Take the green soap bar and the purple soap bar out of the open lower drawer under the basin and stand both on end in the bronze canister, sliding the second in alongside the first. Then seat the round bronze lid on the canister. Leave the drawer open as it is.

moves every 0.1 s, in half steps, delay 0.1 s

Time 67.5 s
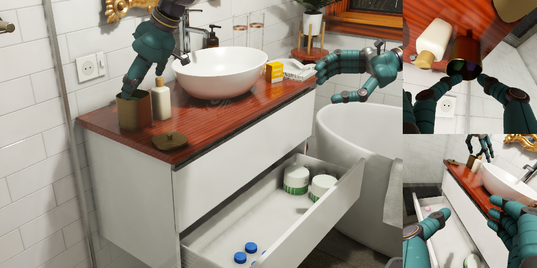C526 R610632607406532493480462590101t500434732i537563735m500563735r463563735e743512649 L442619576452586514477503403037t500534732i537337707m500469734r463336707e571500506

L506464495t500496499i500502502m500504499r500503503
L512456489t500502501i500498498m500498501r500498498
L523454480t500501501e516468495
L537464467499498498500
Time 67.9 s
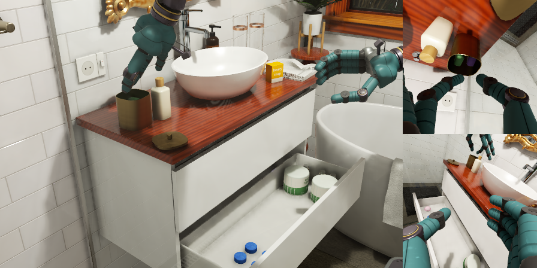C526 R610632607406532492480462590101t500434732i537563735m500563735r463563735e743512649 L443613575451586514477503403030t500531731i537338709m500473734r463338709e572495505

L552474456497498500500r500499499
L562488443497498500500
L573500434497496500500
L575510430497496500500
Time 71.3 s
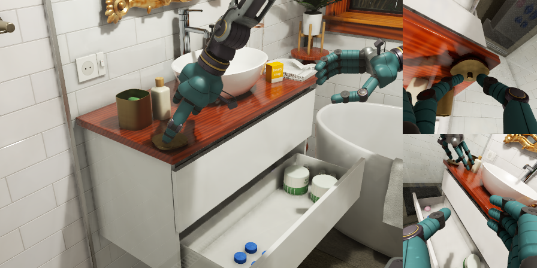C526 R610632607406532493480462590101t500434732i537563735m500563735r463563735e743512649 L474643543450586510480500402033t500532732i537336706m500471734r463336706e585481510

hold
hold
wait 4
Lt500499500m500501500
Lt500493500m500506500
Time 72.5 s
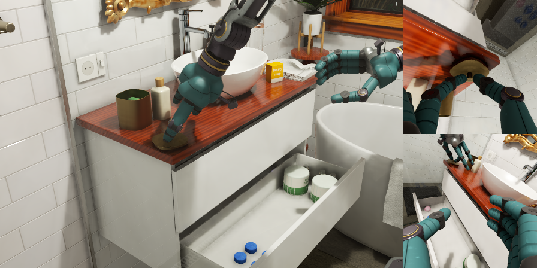C526 R610632607406532493480462590101t500434732i537563735m500563735r463563735e743512649 L474643543450586510480500402012t500522732i537336706m500481735r463336706e585481510

Lt500494497i500510508m500510496r500510508
Lt500495499i500512510m500508498r500510508
Li500510508r500510508
Lt500495499i500510507r500510507
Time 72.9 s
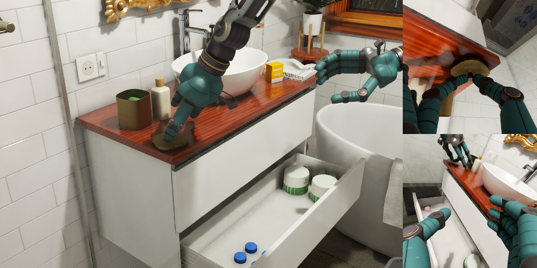C526 R610632607406532493480462590101t500434732i537563735m500563735r463563735e743512649 L474643543450586510480500402009t500521731i537346715m500483733r463346715e585481510

Li500511507m500507497r500511507
Lt500495498i500509506r500509506
Lt500498499i500499500m500503499r500499500
Lt500501500i500493496m500499500r500493495
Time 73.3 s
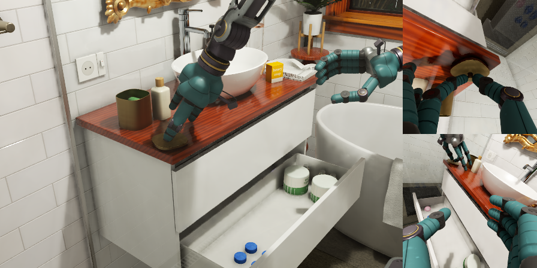C526 R610632607406532493480462590101t500434732i537563735m500563735r463563735e743512649 L474643543450586510480500402009t500521731i537357723m500483733r463357722e585481510

Lm500499500r500493495
Lt500502500m500498500
Lt500502500i500499499
hold
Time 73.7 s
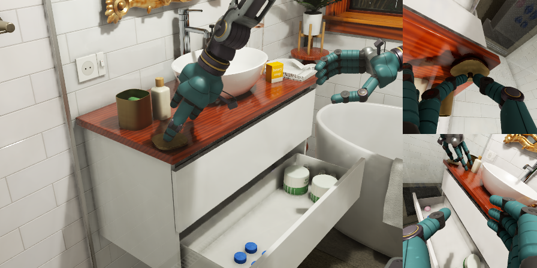C526 R610632607406532493480462590101t500434732i537563735m500563735r463563735e743512649 L474643543450586510480500402013t500523732i537350719m500481734r463350718e585481510

L502498499i500496497m500499500r500497498
Lt500501500i500493495m500498500r500492494
L499500498r500492494
L499502498i500494495
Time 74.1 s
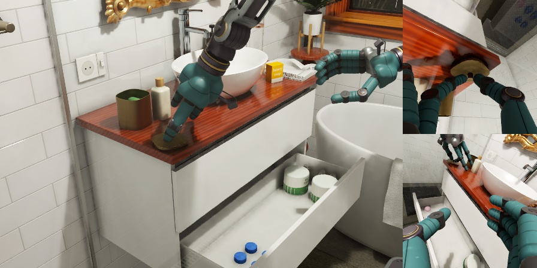C526 R610632607406532493480462590101t500434732i537563735m500563735r463563735e743512649 L474643543450586510480500402016t500524732i537348717m500480734r463345714e585481510

Li500494495
L502502499t500502501i500494495r500499499
Li500494495
Li500494495
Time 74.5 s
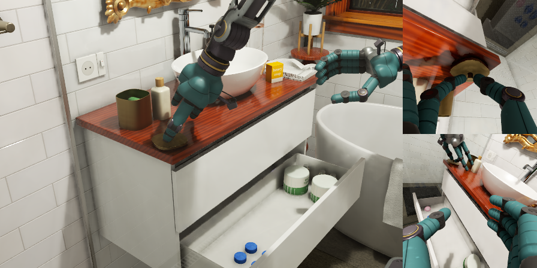C526 R610632607406532493480462590101t500434732i537563735m500563735r463563735e743512649 L474643543450586510480500402016t500524731i537345715m500479734r463341711e585481510

Lt500501501i500491492m500499501r500495495
Lt500497501m500503501
Lt500496501
Lt500496500m500505500
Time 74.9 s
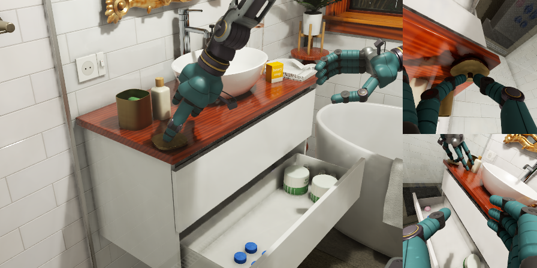C526 R610632607406532492480462590101t500434732i537563735m500563735r463563735e743512649 L474643543450586510480499402014t500522732i537339710m500480735r463337707e585481511

Lt500495500m500501500
Lt500499499m500502499
Lt500496498i500499499m500508497r500503503
Lt500492497i500504503m500514495r500506506
Lt500489496i500509508m500517493r500510508
L502502499i500511508r500510508
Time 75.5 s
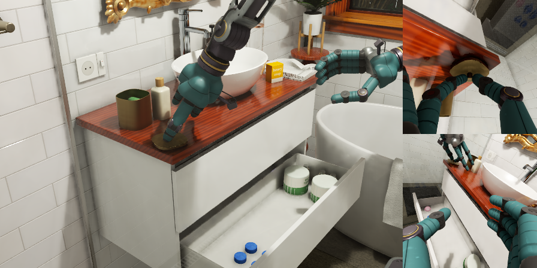C526 R610632607406532493480462590101t500434732i537563735m500563735r463563735e743512649 L474643543450586510480499402010t500520731i537342712m500482734r463338709e585481511

Li500509506r500510508
Li500509506r500510507
Li500511507r500511507
Li500511507r500511507
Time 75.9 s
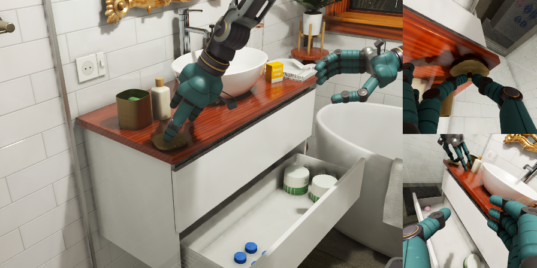C526 R610632607406532493480462590101t500434732i537563735m500563735r463563735e743512649 L474643543450586510480499402009t500520731i537355721m500482734r463351719e585481511

L502500499i500508505r500511506
L502496499i500506503r500511506
L502492499r500511506
L502486499i500503501r500510505
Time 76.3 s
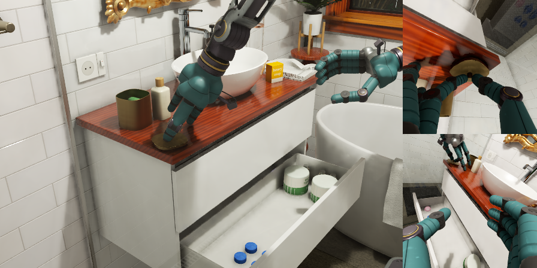C526 R610632607406532493480462590101t500434732i537563735m500563735r463563735e743512649 L474643543450586510480499402008t500520731i537366728m500483734r463365727e585481511

L502482499t500493497i500504502m500512495r500508504
L502484499t500496499i500505502m500507498r500505502
Li500503501m500506498r500501500
Li500502500r500498499
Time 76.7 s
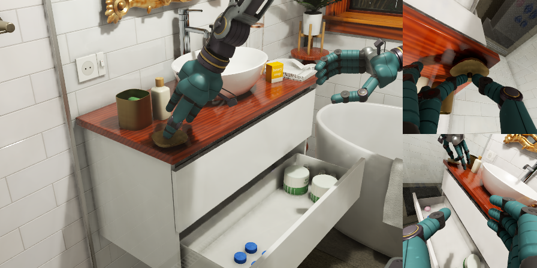C526 R610632607406532492480462590101t500434732i537563735m500563735r463563735e743512649 L474640543450586510480500402009t500520731i537371731m500482734r463375732e586480509

Lr500497499
Li500499500r500497499
L503494498
L503492498
L502486499
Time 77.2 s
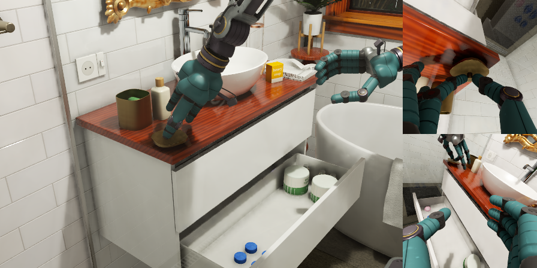C526 R610632607406532492480462590101t500434732i537563735m500563735r463563735e743512649 L474640543450586510480500402010t500520732i537372731m500482735r463373731e586480509

L502476499
L502464499500498500500
L500446500500494500500
L500430503500492500500
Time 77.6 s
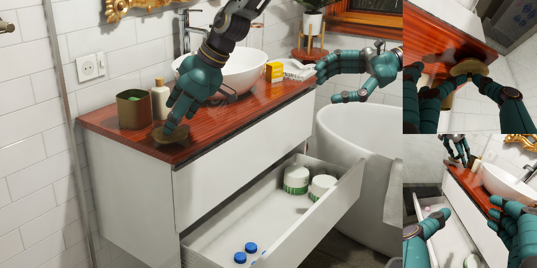C526 R610632607406532492480462590101t500434732i537563735m500563735r463563735e743512649 L474636543450586510481500402010t500520732i537372731m500482735r463373731e587477507

L496414505500488500500t500495498i500501500m500508497
L495406506499484498500t500494497i500502500m500510496r500501500
L488406517499482498500t500492497i500502501m500511495r500502501
L479412526500480500500i500502501m500513495
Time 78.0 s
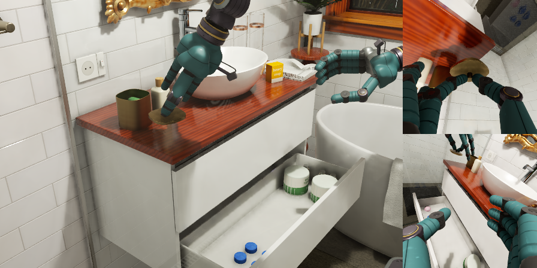C526 R610632607406532492480462590101t500434732i537563735m500563735r463563735e743512649 L473620544449586506489500401009t500520732i537373731m500482735r463373731e593469503

L469426541500478500500t500491496m500514494r500502501
L458438554500478500500t500490496m500515494
L448456567500480500500
L440472573500480503500i500501500
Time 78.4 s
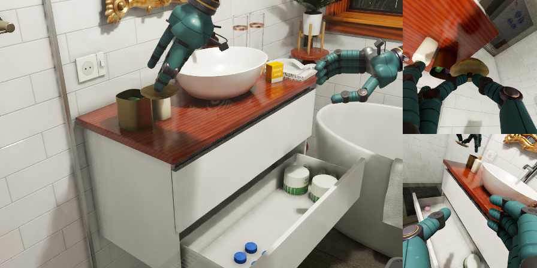C526 R610632607406532493480462590101t500434732i537563735m500563735r463563735e743512649 L467604552450587498504500400008t500520731i537375732m500483734r463375732e594470507

L437488576500480503500
L438498577501482504500
L442510572501484504500
L447522563502486506500
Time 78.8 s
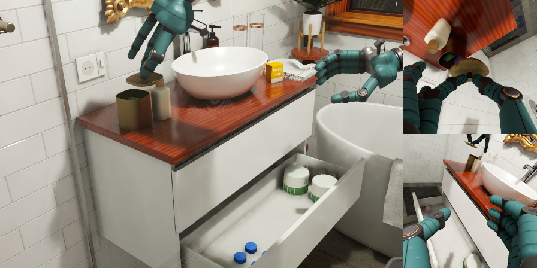C526 R610632607406532493480462590101t500434732i537563735m500563735r463563735e743512649 L454601567452587489519499402008t500520731i537376732m500483734r463375732e586488520

L457530550502490506500
L468534537502494506500
L478532524502498506500
L487528512
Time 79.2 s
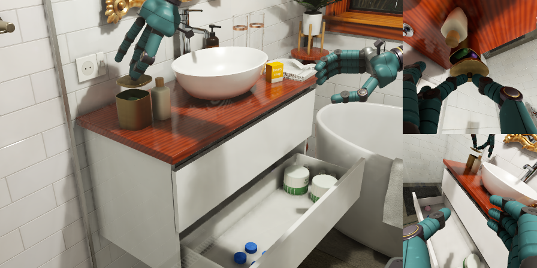C526 R610632607406532493480462590101t500434732i537563735m500563735r463563735e743512649 L445607579453587484529498404008t500520731i537376732m500483734r463375732e578513530

L494520505
L498512501
L502506499
hold
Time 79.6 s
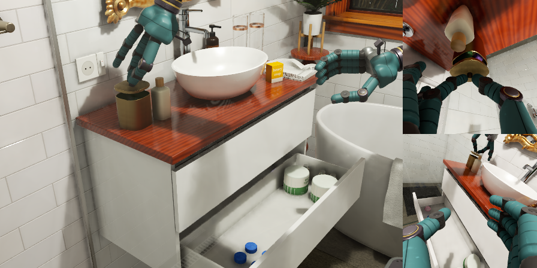C526 R610632607406532493480462590101t500434732i537563735m500563735r463563735e743512649 L443612581452586485529499404008t500520731i537376732m500483734r463375732e577520531

hold
Lt500493497m500510496r500501500
Lt500496499m500506498
Li500498499r500498499
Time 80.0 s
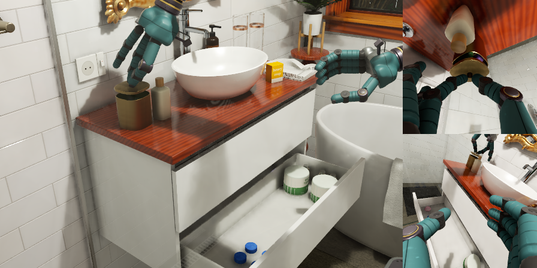C526 R610632607406532492480462590101t500434732i537563735m500563735r463563735e743512649 L443613581451586485529500404009t500520731i537376732m500483734r463376732e577519531

Li500497499r500497499
L502496493r500496499
hold
L504496495
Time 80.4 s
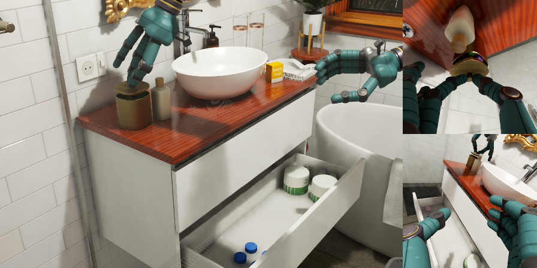C526 R610632607406532492480462590101t500434732i537563735m500563735r463563735e743512649 L443613581451586485528500404010t500520732i537373731m500482734r463373731e577519531

Li500499499r500500499
hold
hold
L502500496t500497499m500504499
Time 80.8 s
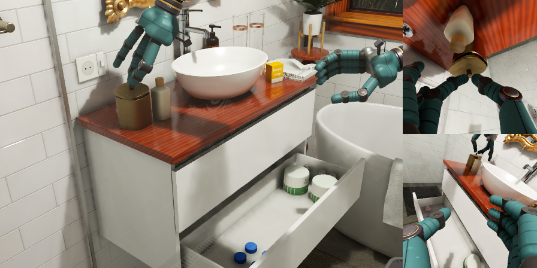C526 R610632607406532493480462590101t500434732i537563735m500563735r463563735e743512649 L443613581451586485528500404003t500518731i537372730m500487733r463373731e577518531

L502504496t500496499i500502501m500505499r500501501
L504506495t500498501i500464476m500500502r500464476
Lm500500502
Lt500497501i500471480m500500502
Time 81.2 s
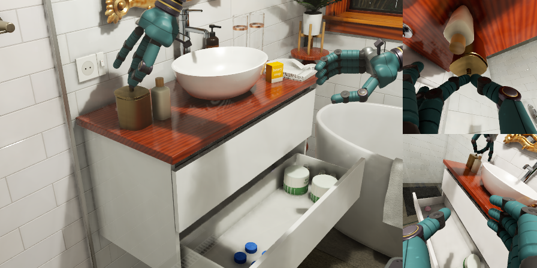C526 R610632607406532493480462590101t500434732i537563735m500563735r463563735e743512649 L443614581451586485529500404000t500515731i537365727m500490732r463364726e577518531

Lt500500501m500498501
L502498496t500497499i500503503m500502499r500502502
Li500509507m500503499r500504504
Li500509508r500506505
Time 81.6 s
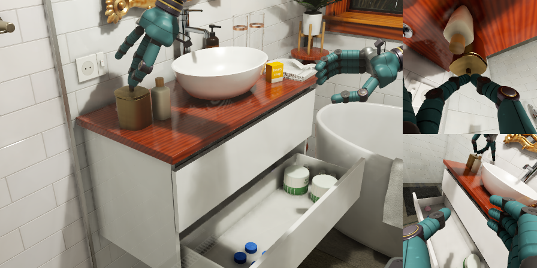C526 R610632607406532493480462590101t500434732i537563735m500563735r463563735e743512649 L443613581451586485529500404000t500515732i537337707m500489734r463337707e577518531

Li500509507r500508506
Li500508506r500508506
Li500503502r500506505
L500498497t500500499i500497498m500500499r500501501
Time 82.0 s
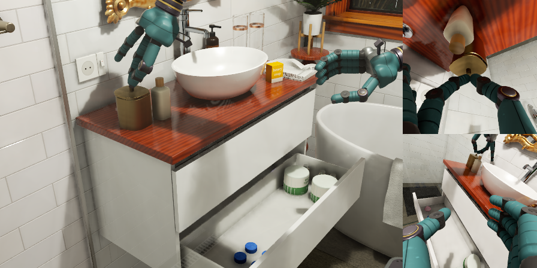C526 R610632607406532492480462590101t500434732i537563735m500563735r463563735e743512649 L443613581451586485528500404000t500515732i537349717m500490734r463346714e577518531

Lt500506500i500491493m500493501r500493495
L500498500t500511500i500488490m500488501r500488491
L500498500t500511500m500487501r500489492
L498498501t500507500m500491501
